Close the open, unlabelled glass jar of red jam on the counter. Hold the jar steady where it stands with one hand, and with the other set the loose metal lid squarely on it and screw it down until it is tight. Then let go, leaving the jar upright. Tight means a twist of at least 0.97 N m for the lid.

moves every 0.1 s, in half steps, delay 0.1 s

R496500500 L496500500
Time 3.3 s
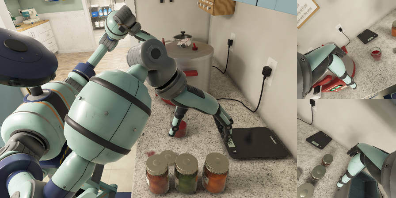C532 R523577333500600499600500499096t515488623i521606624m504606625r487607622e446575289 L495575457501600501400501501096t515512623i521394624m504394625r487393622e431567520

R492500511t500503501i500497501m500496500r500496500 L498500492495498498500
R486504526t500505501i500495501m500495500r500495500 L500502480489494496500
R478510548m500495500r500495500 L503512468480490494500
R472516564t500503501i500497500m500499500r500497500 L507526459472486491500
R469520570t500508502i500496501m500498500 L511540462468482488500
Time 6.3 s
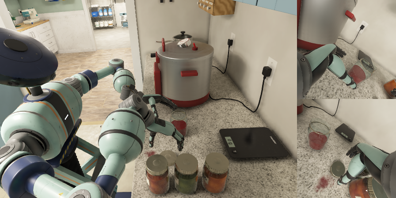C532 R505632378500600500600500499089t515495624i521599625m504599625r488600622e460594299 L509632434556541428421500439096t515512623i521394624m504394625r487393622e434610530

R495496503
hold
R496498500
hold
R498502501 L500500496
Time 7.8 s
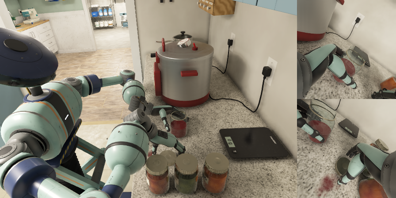C532 R506647379500600500600500499087t515496624i521598625m504598625r488599622e461602299 L522638416556541428421500439096t515511623i521396625m504395625r488394622e451623514

R496508500t500506500i500495500m500495500r500495500 L506498489t500495501i500505500m500505500r500505500
R496504502t500506500i500495500m500495500r500495500 L501498493t500494500i500505500m500505500r500505500e507518486
Rt500506500i500495500m500495500r500495500 Lt500495500i500505500m500505500r500505500
R498498501t500505500i500495500m500495500r500495500 Lt500496500i500505500m500505500r500505500
Rt500505500i500495500m500495500r500495500 L498498501t500495500i500505500m500505500r500505500
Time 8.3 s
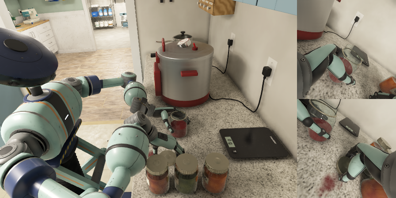C532 R506649379500600500600500499068t515506624i521589625m504589625r488590622e461603299 L523638414556541428421500439082t515502624i521405625m504404625r488404622e453625511

Rt500501500i500495500m500495500r500495500 Lt500495500i500505500m500505500r500505500
Rt500502500i500499500m500499500r500494500 L497498499t500495500i500505500m500505500r500505500
Rt501519499i500492500m500496499 Lt500495500i500501500m500505500r500505500
Rt502535495i500484499m500493499 Lt500495500m500505500r499500500
Rt503542491i499477498m500488499 Lt500496500m499500500r500499500
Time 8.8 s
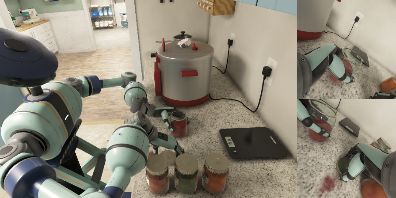C532 R506649379500600500600500499063t516509624i521587625m504588625r488583622e461603299 L524638414556541428421500439070t515495624i521410625m504410625r487409621e453625511

Rt502539491m500487498 Lt500492500i500506500m500502500r500502500
R496498500t502540490i499474496m501484497r500497500 Lt501477498i500515500m500508499r501505500
Ri499473496r500494499 Lt502463494i500523499m501513499r500507500
Lt502462492i499523498m500514498r500508500
R497490499 Lt502460491i499525497m500516498r500508500
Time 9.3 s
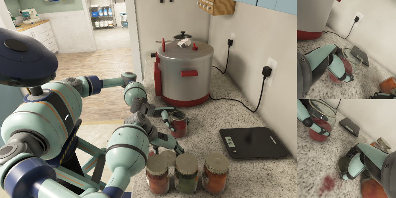C532 R506649379500600500600500499062t516510625i521586625m504587625r487581621e461603298 L523638414556541428421500439063t516491624i521413625m504411625r487409621e453625511

R496480500
R497458504
R498436505 Lr501508500
R501412511
R502400519
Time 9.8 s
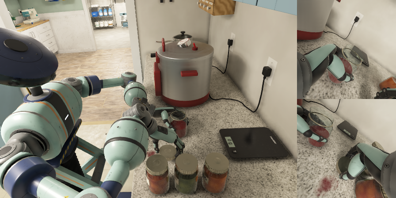C532 R506639380500600500600500499062t516510625i521586625m504587625r487581621e461599299 L523638414556541428421500439063t515491624i521414625m504412625r488410621e453625511

R506406526500490500500
R506430528500474500500
R507448530500464500500
R508454532499462498500
R511460539499462498500
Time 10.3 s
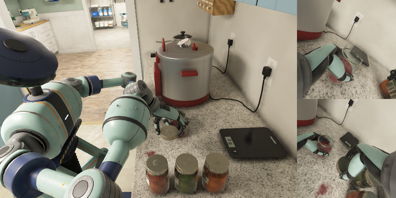C532 R509620386500600500598500517062t516510625i521586625m504587625r487581621e462589304 L523638414556541428421500439063t515491624i521414625m504412625r488410621e453625511

R512466545500462500500t500541489m501485498r501495500
R514476549500462500500
R516484548502462499500
R517492550502462499500
R516498552500462500500
